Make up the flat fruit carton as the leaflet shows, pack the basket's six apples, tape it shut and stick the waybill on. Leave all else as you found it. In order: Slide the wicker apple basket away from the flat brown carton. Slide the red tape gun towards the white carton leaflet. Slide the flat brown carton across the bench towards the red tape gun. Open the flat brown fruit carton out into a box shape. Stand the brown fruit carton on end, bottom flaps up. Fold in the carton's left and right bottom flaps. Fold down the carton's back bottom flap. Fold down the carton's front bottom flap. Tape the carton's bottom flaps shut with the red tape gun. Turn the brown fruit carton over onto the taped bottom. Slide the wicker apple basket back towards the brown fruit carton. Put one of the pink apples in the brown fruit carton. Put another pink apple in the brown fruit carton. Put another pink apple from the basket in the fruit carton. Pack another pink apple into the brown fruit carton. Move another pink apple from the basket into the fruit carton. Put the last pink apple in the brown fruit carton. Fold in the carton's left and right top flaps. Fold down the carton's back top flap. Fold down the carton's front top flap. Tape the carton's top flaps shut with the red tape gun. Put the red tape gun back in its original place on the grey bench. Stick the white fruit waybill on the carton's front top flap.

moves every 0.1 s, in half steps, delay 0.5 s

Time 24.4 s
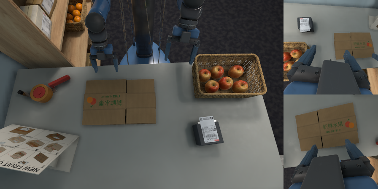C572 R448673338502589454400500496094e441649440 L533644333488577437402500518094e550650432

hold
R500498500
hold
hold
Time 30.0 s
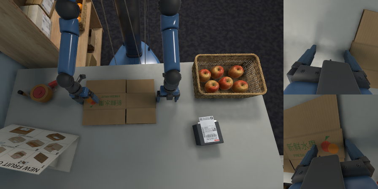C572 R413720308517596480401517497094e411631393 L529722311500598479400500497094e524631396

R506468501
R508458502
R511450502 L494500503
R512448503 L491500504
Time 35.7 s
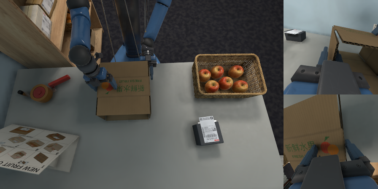C572 R448678315518596480402518497094e420634404 L502694334504500400400500496022e528637442

hold
L501500498500500500497
hold
hold
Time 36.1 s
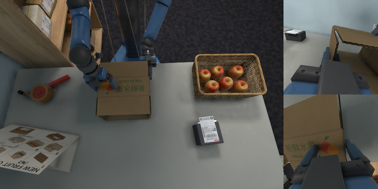C572 R448678315518596480402518497094e420634404 L502694334504500400400500496010e528637442

hold
R490468506492504507500
R483436513480510514494
R482440527467518518500
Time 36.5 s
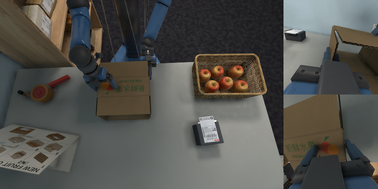C572 R448678315519596480402518497094e420634404 L502694334503500400400500497007e528637442

R481464537459524520500 L501500503
R467482546455526518494
R453494549452524516500
R440508556451522513494
R430520561450520511500
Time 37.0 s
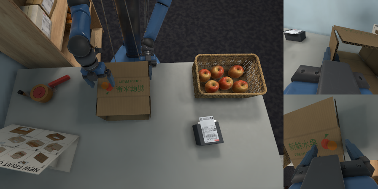C572 R446669318509593465401510502088e419636412 L502694334503500400400500497007e528637442

R427532562449514508494
R432540562449508505500
R445542559454502504494
R462542550461496503500
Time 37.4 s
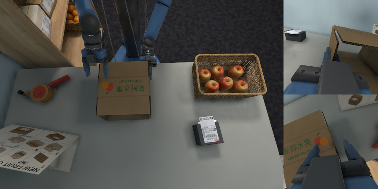C572 R438667327491578438402502517076e412638431 L502694334503500400400500497007e528637442

R479542541468492503494
R493544535470490504500
R513548533466486506494
R537550533464478510500
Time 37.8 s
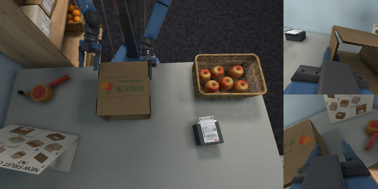C572 R423674341480549415403505525064e397631457 L502694334503500400400501497007e528637442

R569544521465474512494
R589538505468474512500
R567522472480484507494
R529508438494494503500
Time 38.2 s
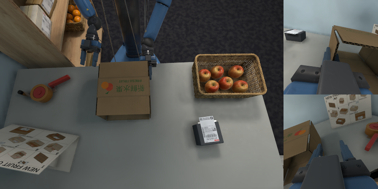C572 R419684350485526405402508517052e391627464 L502694334503500400400501497007e528637442

R508502422499500502494
R501500418502500501500
R500500419502500501494
R498500451
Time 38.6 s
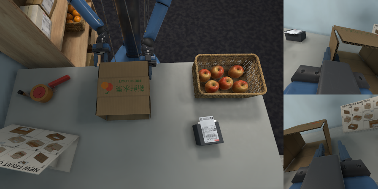C572 R434693353503501400400501497040e390632447 L502694334504500400400501496007e528637442

R500500484500500500494
hold
R499498502500500500494
hold
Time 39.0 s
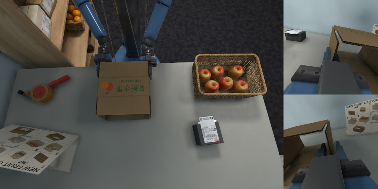C572 R436694336504500400400500496028e404636442 L502694334503500400400501497007e528637442

R500500500500500500494
hold
R500500500500500500497
hold
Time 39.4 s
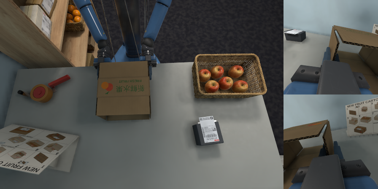C572 R436694332504500400400500496016e407637439 L502694334503500400400501497007e528637442

R499500502500500500497
hold
hold
R499474495512502507500 L503474495510498506500
